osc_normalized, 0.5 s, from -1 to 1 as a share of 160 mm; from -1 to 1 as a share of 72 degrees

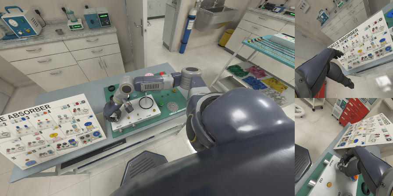R 393 0 100, -4 -1 -100, 10 99 -2, 8, tips 15 35 124, 23 58 125, 6 57 125, -10 42 56, -22 42 51. L 319 371 309, 0 0 -100, -100 0 0, 96, tips 15 12 123, 21 -106 124, 4 -106 125, -13 -107 122, -28 -104 102. Base. Head -30 54. Camera 96 -36 629, 51 -30 -81, -50 -86 0

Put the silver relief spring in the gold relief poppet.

[-0.001, 0.000, -0.073, 0.000, 0.000, 0.000, 1.00, 0.000, 0.000, 0.000, 0.000, 0.000, 0.000, 0.000, 0.000, 0.000, 0.000, 0.000, 0.000, 0.000, 0.000, 0.000, 0.000, 0.000, 0.000, 0.000, 0.000, 0.000, -1.00, 0.000, 0.000, 0.000, 0.000, 0.000, 0.000, 0.000, 0.000, 0.000, 0.000, 0.000, 0.000, 0.000, 0.000, 0.000, 0.000, 0.000, 0.000, 0.000, 0.000]
